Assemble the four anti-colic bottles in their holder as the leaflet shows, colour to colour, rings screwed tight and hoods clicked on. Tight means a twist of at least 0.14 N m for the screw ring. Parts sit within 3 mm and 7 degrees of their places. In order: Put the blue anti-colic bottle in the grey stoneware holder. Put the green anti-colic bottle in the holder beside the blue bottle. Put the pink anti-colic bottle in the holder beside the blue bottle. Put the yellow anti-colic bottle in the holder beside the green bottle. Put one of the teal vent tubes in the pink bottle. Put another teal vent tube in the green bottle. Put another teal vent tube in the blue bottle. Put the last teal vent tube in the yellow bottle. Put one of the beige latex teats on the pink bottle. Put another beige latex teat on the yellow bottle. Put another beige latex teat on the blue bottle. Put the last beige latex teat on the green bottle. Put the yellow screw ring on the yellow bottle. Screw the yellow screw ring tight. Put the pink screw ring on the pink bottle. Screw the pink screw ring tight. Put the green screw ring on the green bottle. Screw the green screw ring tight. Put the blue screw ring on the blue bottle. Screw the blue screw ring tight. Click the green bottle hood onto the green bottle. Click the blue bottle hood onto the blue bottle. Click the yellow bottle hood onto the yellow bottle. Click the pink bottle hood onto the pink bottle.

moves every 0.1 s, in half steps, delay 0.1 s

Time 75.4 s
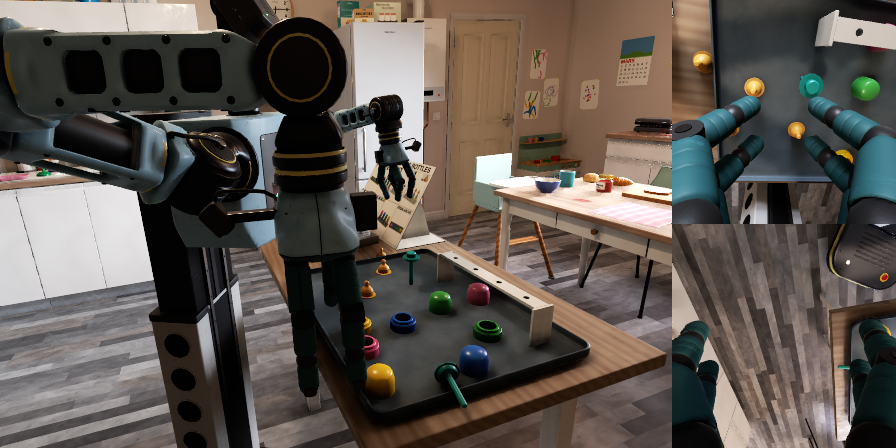C517 R496551333500600499484501599112t519434631i519566631m481566631r481434631e419497341 L541562510513599494532490406036t518526631i519474631m481475631r481526631e498522575

L518476332506576487500e661480399
L515476331506576487500e647476382
L511476332506576487500e630476369
L508476331506574487500e612474359
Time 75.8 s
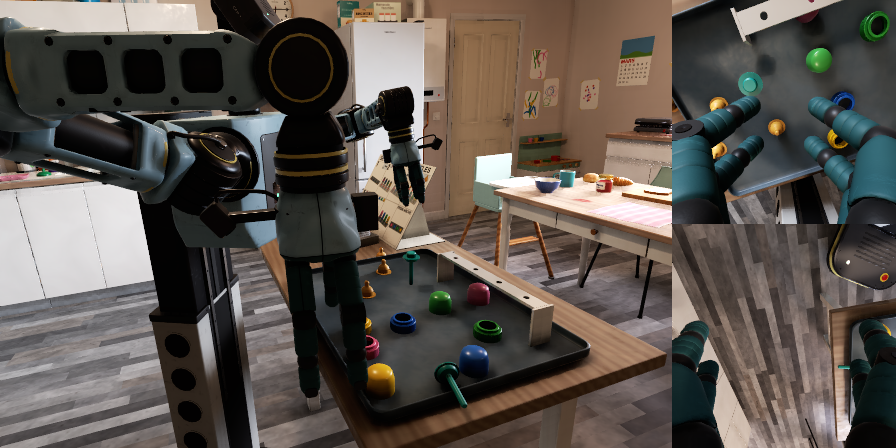C517 R496551333500600499484501599112t519434631i519566631m481566631r481434631e419497341 L544559483516598493490494401036t518526631i519474631m481475631r481526631e524519557

L507476332508574486500
L502476332508572486500
L500478333508570486500
L498480333508568486500
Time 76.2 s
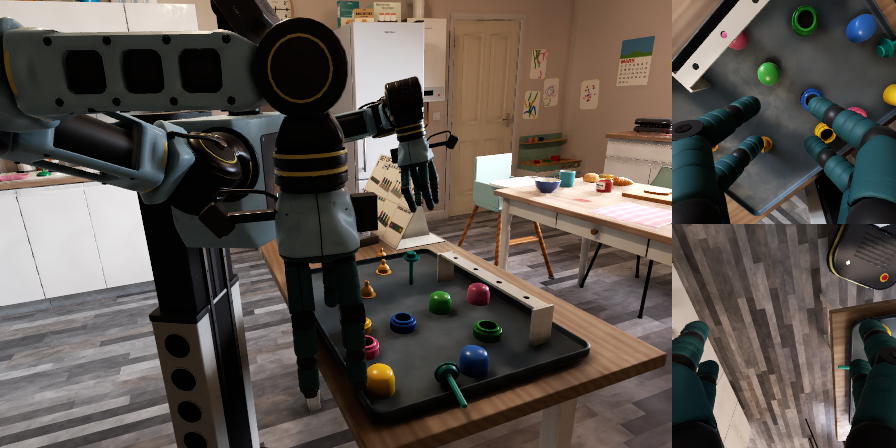C517 R496552333500600499484501599112t519434631i519566631m481566631r481434631e419496341 L546555455519598491451502413036t518526631i519474631m481475631r481526631e537515532

L495488332508566486500
L491498334508564486500
L488522340508560486500
L487550355508558486500
